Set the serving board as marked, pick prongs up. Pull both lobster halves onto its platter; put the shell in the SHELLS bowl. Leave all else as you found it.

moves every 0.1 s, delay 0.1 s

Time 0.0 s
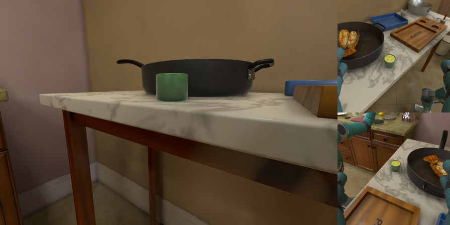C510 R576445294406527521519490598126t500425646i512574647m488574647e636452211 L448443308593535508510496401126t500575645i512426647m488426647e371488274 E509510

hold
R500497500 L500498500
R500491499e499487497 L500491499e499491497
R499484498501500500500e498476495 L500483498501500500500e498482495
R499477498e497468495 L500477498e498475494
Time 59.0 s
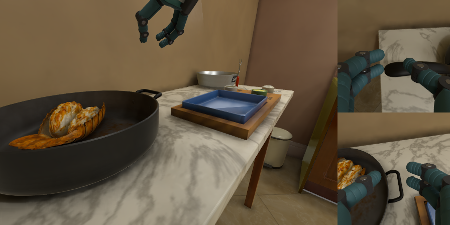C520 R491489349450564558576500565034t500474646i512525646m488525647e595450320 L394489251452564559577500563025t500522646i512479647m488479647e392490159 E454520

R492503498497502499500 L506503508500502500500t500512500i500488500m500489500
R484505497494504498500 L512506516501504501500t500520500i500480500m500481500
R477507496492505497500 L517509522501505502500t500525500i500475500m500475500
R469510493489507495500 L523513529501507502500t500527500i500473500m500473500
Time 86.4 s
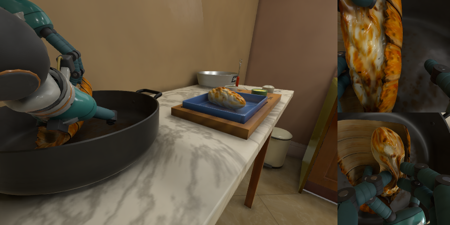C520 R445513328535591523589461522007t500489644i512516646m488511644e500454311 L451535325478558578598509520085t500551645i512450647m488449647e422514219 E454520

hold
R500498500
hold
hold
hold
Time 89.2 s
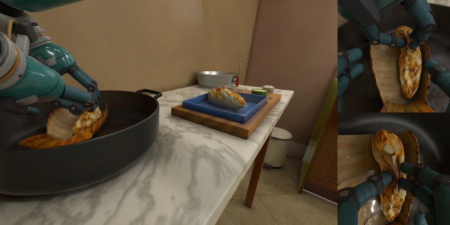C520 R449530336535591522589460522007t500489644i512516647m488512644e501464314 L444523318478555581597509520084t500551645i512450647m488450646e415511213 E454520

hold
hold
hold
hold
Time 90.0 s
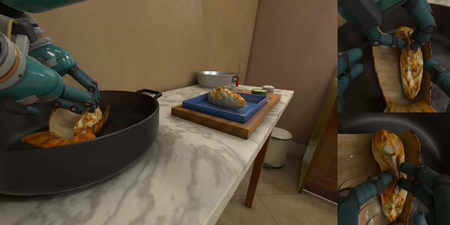C520 R449530336535591522589460522007t500490644i512516647m488512645e501464314 L444523318478555581597509520084t500551645i512450647m488450646e415511213 E454520

hold
R500501500t500519490i500482492m500488495
Rt500505497i500493497m500499499
Rt500487501i500508500m500512502
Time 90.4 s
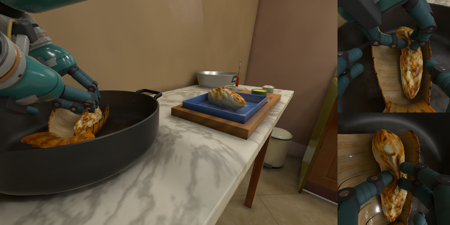C520 R449531336535591523589460522008t500489644i512516647m488512645e501464314 L444523318478555581597509520084t500551645i512450647m488450646e415511213 E454520

Rt500481501i500513500m500517502
Rt500481501i500512500m500517502
Rt500489501i500508500m500512501
Rt500496500m500504500
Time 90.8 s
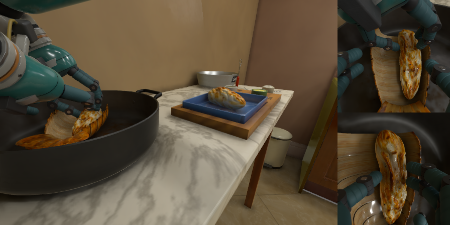C520 R449531336535591523589460522042t500470645i512529647m488529647e501464314 L444523318478555581597509520084t500551645i512450647m488450646e415511213 E454520

hold
Rt500501500m500498500
hold
R500499500m500499500
R499497500
R498495500
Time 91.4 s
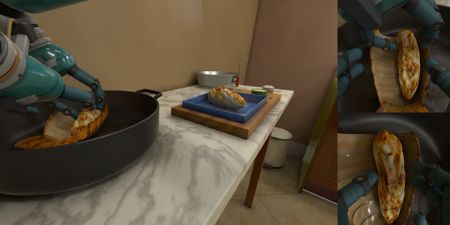C520 R449530336535591523589460522044t500469646i512530647m488530647e501463314 L444523318478555581597509520084t500551645i512450647m488450646e415511213 E454520

R498494499
R498493499
R498494499
R498495500
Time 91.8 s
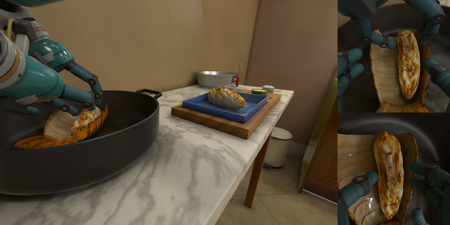C520 R448528336535591523589460522044t500469646i512530647m488530647e501462314 L444523318478555581597509520084t500551645i512450647m488450646e415511213 E454520

hold
hold
hold
L501501503500501500500t500495501i500504500m500506501
L502502506500502500500
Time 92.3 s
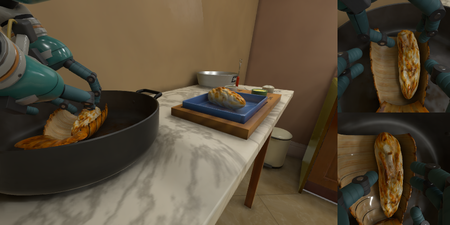C520 R447527336535591523589460522044t500469646i512530647m488530647e500462313 L444523318478555581597509520084t500551645i512450647m488450646e415511213 E454520

L503504508500502500500t500496500i500504500m500505500
L503505508500502501500i500504500
R501501500500500501500 L503506506t500499500
R501502500499500503500 L502507504500501500500t500502500i500501500m500501500
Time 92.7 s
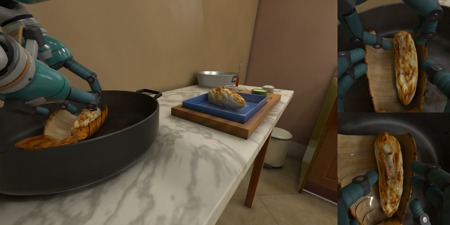C520 R447527336535591523589461522044t500469646i512530647m488530647e501462314 L445525322480554581598510517074t500546645i512455647m488456647e417511215 E454520

R503504501499501505500 L501508501t500498500i500503500m500504500
R504505502498501507500 L500506500t500499500i500501500m500501500
R503507501498501506500 L500503500t500497500i500502500m500502500
R502508500499500504500 Lt500499500i500499500m500498500
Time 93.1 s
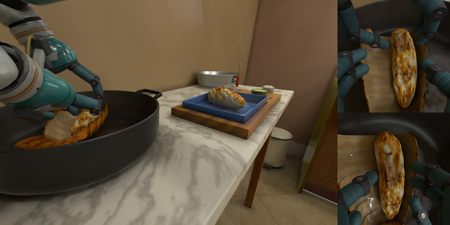C520 R449529336527594521592468522044t500469646i512530647m488530647e506462318 L446528322481555582598510517071t500546645i512456647m488458647e417513214 E454520

R500510500 L500501500
R499509500500500501500
R499509500
R500507500
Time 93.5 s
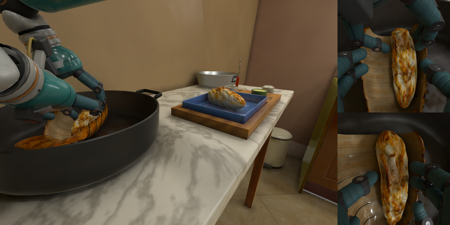C520 R448533336525595520593471522043t500469646i512530647m488529647e507463319 L446528322481554582598510517071t500545645i512456647m488457647e417513214 E454520

R500505500
hold
hold
hold
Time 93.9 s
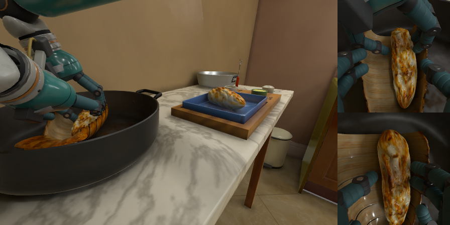C520 R448534336525595520593471522043t500469646i512530647m488530647e506464319 L446528322481554582598510517071t500545645i512456647m488457647e417513214 E454520

R501502501t500504500i500496500m500496500 Lm500498500
Rt500505500i500495500m500495500
Rt500505500i500495500
Rt500505500i500495500m500495500
Rt500505500i500495500m500495500 Lm500498500
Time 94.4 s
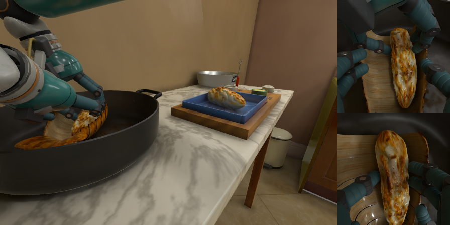C520 R448534336525595520593471522035t500474646i512526647m488527647e506464319 L446528322481554582598510517071t500545645i512456647m488457647e417513214 E454520

Rt500506500i500494500 Lt500501500
Rt500506500i500494500m500499500 Lm500498500
Rt500502499i500493499 Lm500498500
Rt500501499i500492499
Rt500507498i500494498m500496499
Rt500518494i500487496m500488497
Rt500527489i500481492m500481494
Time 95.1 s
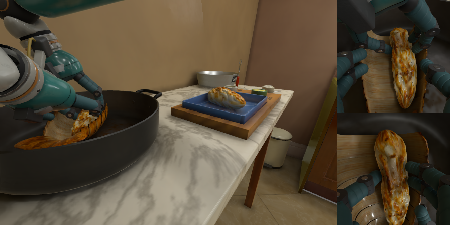C520 R448534336525595520593471522030t500477646i512523647m488526646e507464319 L446528322481554582598510517072t500545645i512456647m488456647e417513214 E454520

Rt500527488i500479492m500479494 Lm500498500
Rm500481494
hold
Rt500521490i500481493m500483494
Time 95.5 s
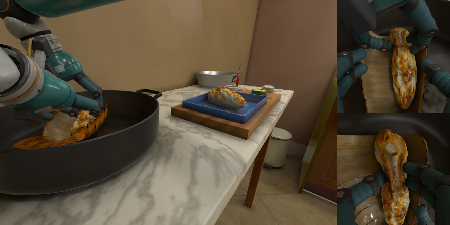C520 R448534336525595520593471522019t500484644i512519646m488522645e507464319 L446528322480555582598510517073t500545645i512456647m488455646e417513214 E454520

hold
Rt500521490
R500499499m500483495
R500496498 Lm500501500
R501493497
R501492497t500521490m500483494
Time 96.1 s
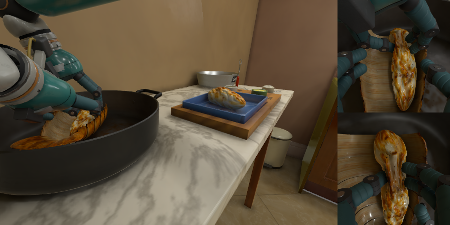C520 R449533335525595520593471522017t500485644i512518645m488521645e507463319 L446528322481555582598510517073t500545645i512456647m488455647e417513214 E454520

R500491498 Lm500501500
R500490498m500483494
R500490498
R500491498
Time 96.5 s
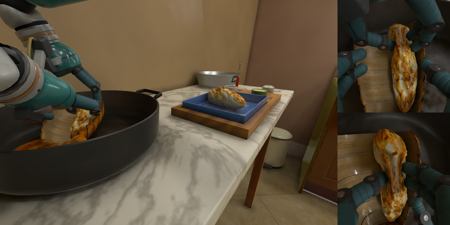C520 R449529335525595520593471522016t500485644i512518645m488520646e508461319 L446528322481554582598510517073t500545645i512456647m488456647e417513214 E454520

R500492498
R501491498
R501490498 Lt500499500
R500491498
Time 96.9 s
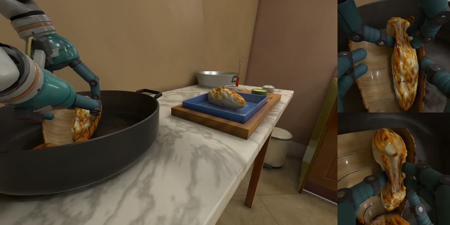C520 R449526334525595520593471522016t500485644i512518645m488520646e508459319 L446528322481554582598510517073t500545645i512456647m488456647e417513214 E454520

R500491498t500521490i500482494
R501491498
R501493498i500482493
R501495498m500483494
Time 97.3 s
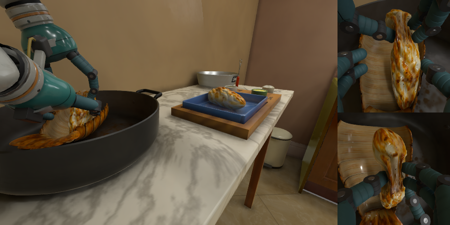C520 R449522333525595520593471522015t500486644i512517646m488520646e509457319 L446528322481554582598510517072t500545645i512456647m488456647e417513214 E454520

R500496499 Lt500501500
Ri500482493
Rt500522490
hold
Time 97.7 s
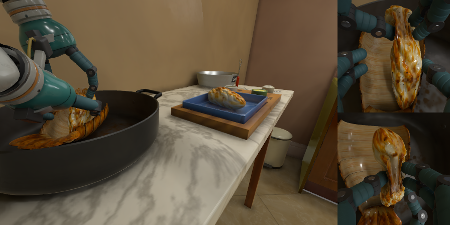C520 R449521333525595520593471522015t500486644i512517646m488519646e509457319 L446528322481555582598510517073t500545645i512456647m488456647e417513214 E454520

R500499500t500522489i500481493
R500495501m500483494
R499489502
R499480505m500482493
R499473508t500522488i500481492
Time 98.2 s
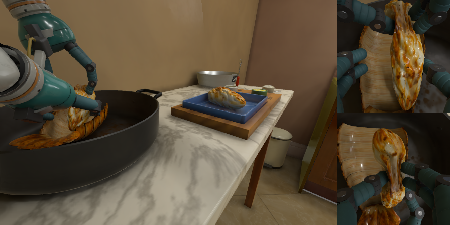C520 R449516334525595520593471522014t500486644i512516646m488519646e509455318 L446528322481555582598510517073t500546645i512456647m488456647e417513214 E454520

R505467511
R513466512500499501500 L500499499
R528472513500498503500 L501496497
R541479513500498505500t500522489 L502491494
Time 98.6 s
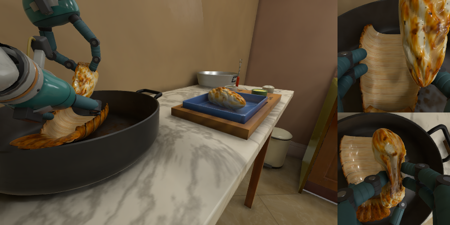C520 R455503339522595521593473523014t500486644i512516646m488519646e516448321 L446527322481555582598510517073t500546645i512456647m488456647e417513214 E454520

R549485512500498505500 L502482489e493491499
R551487512500497505500 L501474483500499500500e490488497
R552490512500497505500 L495471476500498499500e487488493
R552493512500498505500 L487472470499496499500e485490488
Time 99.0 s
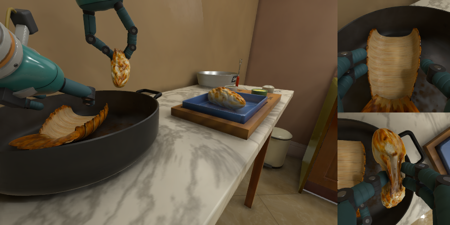C520 R476498344513597522594481527014t500486644i512516646m488519646e543444329 L446517315480554581598509518073t500546645i512456647m488456647e413509212 E454520

R552498512500498505500 L478476465499493499500e483492482
R552500512500497505500 L472479462499492498500e481492476
R551504512500497505500 L468482461498491497500e481493473
R551507512500497505500 L466482460498491497500e482492472
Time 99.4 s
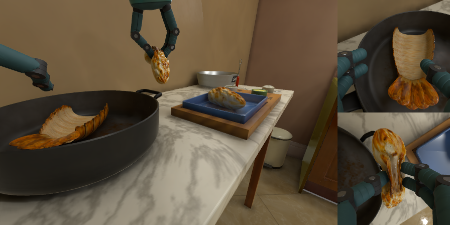C520 R498498349505597523594488531014t500486644i512516646m488519646e569444328 L435508299473556578596507528073t500546645i512456647m488456647e405505203 E454520

R551511512500498505500 L466482460499491498500e483491470
R550514511500498505500 L467483460499491498500e484490470
R550516511500498505500 L467483460498490498500e486489469
R549518512500497505500 L467483460498490498500e487488468
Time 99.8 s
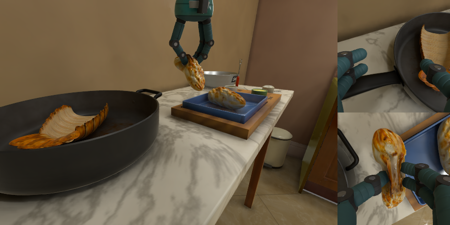C520 R519504354496597524594495534014t500486644i512516646m488519646e593447320 L420500281465559573591504541073t500546645i512456647m488456647e398501189 E454520

R542522512500497504500 L467483461499491498500e489488466
R534530511500498503500 L466487460498490497500e490490464
R519535509 L465486460498489497500e492489463
R505537507 L467487461499490498500e495488463
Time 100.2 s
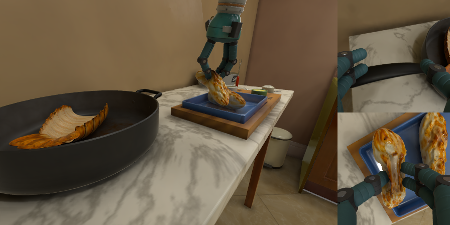C520 R534516358491597524593500537014t500486644i512516646m488519646e605448311 L406493264457562566584502554073t500546645i512456647m488456647e394497174 E454520

R499535504 L470490465498491498500
R499529502 L476493471498492498500
R499520501 L483494480499495499500
R500514500 L490497488500497499500
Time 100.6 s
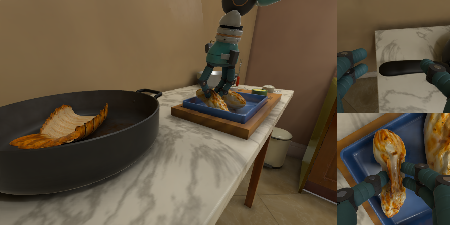C520 R534529360491597524593500537014t500487644i512516646m488519646e603449314 L395490251452564560578500562073t500546645i512456647m488456647e393493161 E454520

R500507499 L495498495
L499500499500499500500
L500500500
R500500500
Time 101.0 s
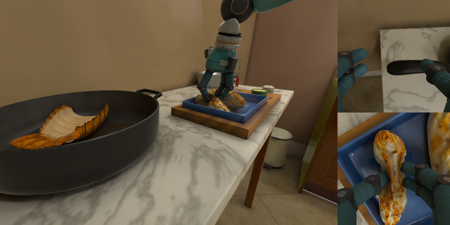C520 R534531360491597524593500537014t500487644i512516646m488519646e602450315 L394489250451564559577500564073t500546645i512456647m488456647e393493160 E454520

hold
Rt500513493i500489495m500489496
Rt500496499i500503499m500502499
Rt500484501i500512500m500510501
Rt500485501i500512500m500510501
R500500500t500487501i500510501m500509501
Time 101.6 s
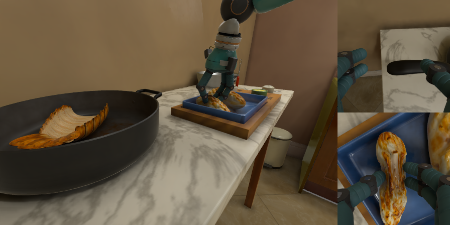C520 R534531359491597524593500537031t500476645i512524646m488525646e602450315 L394489250451564559577500564073t500546645i512456647m488456647e393493160 E454520

Rt500495500i500505500m500504500
Ri500501500m500501500
Rt500501500m500499500
Rt500501500
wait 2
R500495500t500491500i500509500m500509500
R500489499t500483500i500517500m500517500
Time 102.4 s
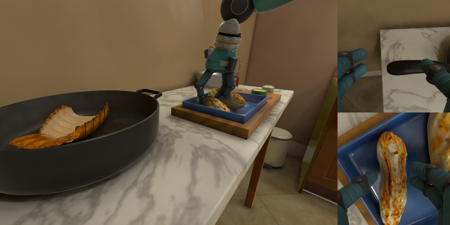C520 R534530359491597524593500537045t500468645i512531647m488530647e602450315 L394489250451564559577500564073t500546645i512456647m488456647e393493160 E454520

R500479498t500476500i500524500m500524500
R497471496501500501500i500519500m500519500
R485471490503501501500t500489500
R472476482505502501500
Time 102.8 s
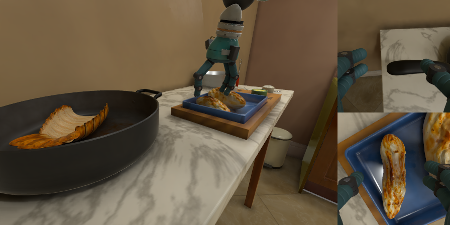C520 R532521358490596525593500536091t500445646i512554647m488554647e604448313 L394489250451564559577500564073t500546645i512456647m488456647e393493160 E454520

R461484476506503502500
R457490473507503502500
R455494471507503502500e466499521
R455495471507503502500e460496522
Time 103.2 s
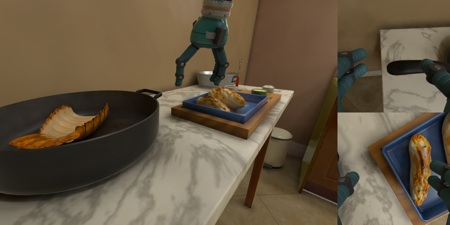C520 R516515348489593535595499533096t500443646i512556647m488556647e593448320 L394489250451564559577500564073t500546645i512456647m488456647e393493160 E454520

R455494472507503503500
R455496472507503502500
R455494472508503502500
R455495471508503502500
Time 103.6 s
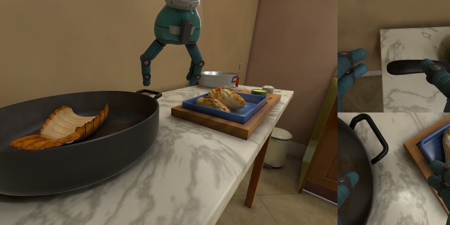C520 R496512336488589545596498528096t500442646i512556647m488556647e571448329 L394490250451564559577500564073t500546645i512456647m488456647e393493160 E454520

R455495471507503503500e435497506
R455496472507504503500e433496500
R456498472508504503500e433498495
R455498472508503502500
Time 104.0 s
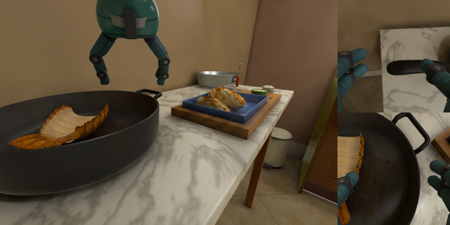C520 R477510324488582555597499523096t500442646i512556647m488556647e542447330 L394489250451564559577500564073t500546645i512456647m488456647e393493160 E454520

R455500472508503502500 L500500500
R456501472508503503500
R462502475507503503500e448494473
R469501480506502502500e458489472
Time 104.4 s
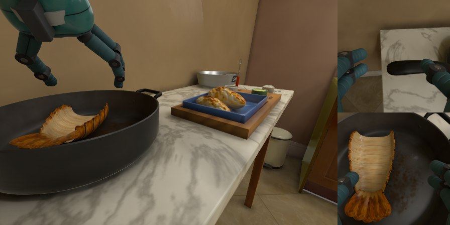C520 R458510313489575565598499518096t500442646i512556647m488556647e516447321 L394489250451564559577500564073t500546645i512456647m488456647e393493160 E454520

R478500486505501501500e472491478
R487502492e483496487
R494500497501500501500e493496493
R499501499
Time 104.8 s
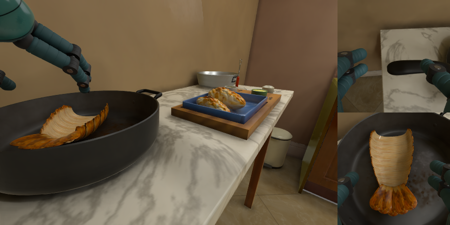C520 R449510308489571570599500516096t500442646i512556647m488556647e508444315 L394489250451564559577500564073t500546645i512456647m488456647e393493160 E454520

hold
hold
hold
hold
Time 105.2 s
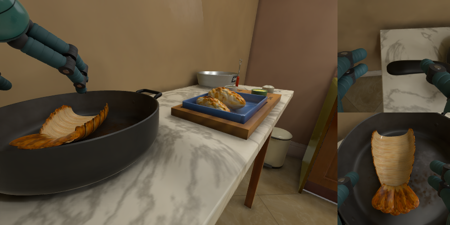C520 R449510308488571570599500516096t500442646i512556647m488556647e508444314 L394489250451564559577500564073t500546645i512456647m488456647e393493160 E454520

R500505501499500500500
R499511503498500500500
R499520505497500499500
R498527507496500499500
R498533507495500499500
